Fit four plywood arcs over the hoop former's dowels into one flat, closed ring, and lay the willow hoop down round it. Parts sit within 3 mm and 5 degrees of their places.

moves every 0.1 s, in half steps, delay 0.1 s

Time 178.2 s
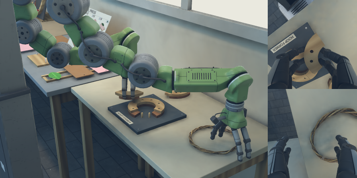C525 R584671502500600500458500591126t519426647i518574647m482574646r482426647e507603514 L498661584499600501505499600035t519525646i518474646m482474646r482526646e425616596

L570498382498502496500
L557500403498502496500
L540506434
L520508466
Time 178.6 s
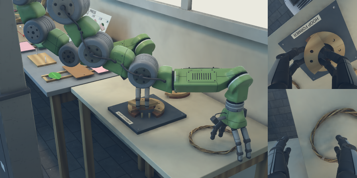C525 R584671502500600500458500591126t519426647i518574647m482574646r482426647e507603514 L510661565499600501506499600035t519525646i518474646m482474646r482526646e436612588

L507508486
L499506498
hold
hold
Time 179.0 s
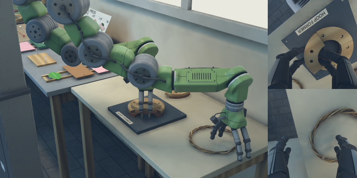C525 R584671503500600500458500591126t519426647i518574647m482574646r482426647e507603514 L512662562500600501506499600035t519525646i518474646m482474646r482526646e439610586

hold
Rt500506500i500495500m500494500r500506500
Rt500511500i500489500m500488500r500511500 L496500502
Rt500512500i500489500m500488500r500511500 L496504502500502500500
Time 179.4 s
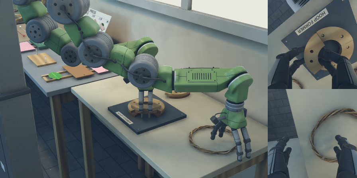C525 R584671502500600500458500591120t519432647i518568647m482567647r482432647e507603514 L512663562500600501506499600035t519525646i518474646m482474646r482526646e439611586

Rt500509500i500490500m500489500r500510500 L496510502
Rt500506500i500490500m500489500r500510500 L496518502
Rt500505500i500490500m500488500r500510500 L498524501
Rt500505500i500490500m500489500r500510500 L498526501
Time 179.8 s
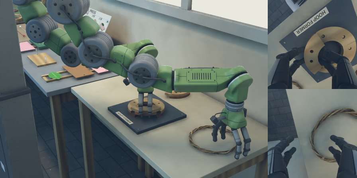C525 R584671502500600500458500591096t519443647i518555647m482553647r482445647e507603514 L512666562500600501507499600035t519525646i518474646m482474646r482526646e439611586

Rt500507499i500490499m500488496r500510499 L496524502
Rt500508500i500490496m500488491r500510496 L497518503
Rt500508500i500489491m500487486r500511491 L497518503r500478493
Rt500508498i500487485m500489488r500513485
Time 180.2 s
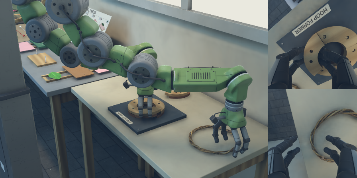C525 R584671502501600500458500591073t519452647i518541643m482536638r482459643e507602514 L512668562501600501507499600035t519525646i518473646m482474646r482525645e438612586

Rt500509494i500488487m500490492r500512487
Rt500509491i500489493m500491497r500511493
Rt500509488i500491498m500497499r500509498 Lm500524492r500477493
Rt500511490i500496500m500496500r500504500
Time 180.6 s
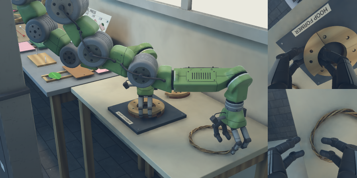C525 R584671502500600500458500591047t518464637i518527631m482526631r482474631e507602514 L512668562501600501507499600035t519525646i518473646m482474646r482525645e438612586

Rt500509494i500496500r500504500
Rt500508497r500502500
R501500502t500496501i500498499m500498499r500502499
Rt500502498i500492497m500492497r500508497
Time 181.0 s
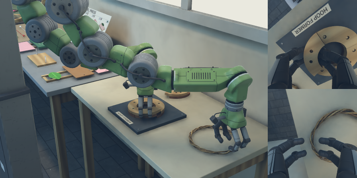C525 R584671502500600500458500591034t518473631i518523631m482523631r482477631e508602514 L512668562501600501507499600035t519525646i518473646m482474646r482525645e438612586

Rt500501499i500499499m500499499r500501499
Rt500508497i500494498m500494498r500506498
Rt500504501i500504502m500504502r500496502
Rt500502501
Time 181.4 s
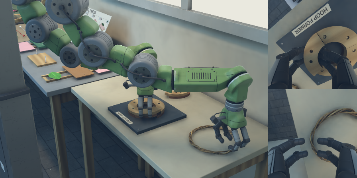C525 R584671503500600500458500591026t518476629i518519629m482519629r482481629e508602514 L512668562501600501507499600035t519525646i518473646m482474646r482525645e438612586

L499512503499500503500
Ri500502500r500498500 L499508503498500505500
L500504504495500509500
L500500504494500511500
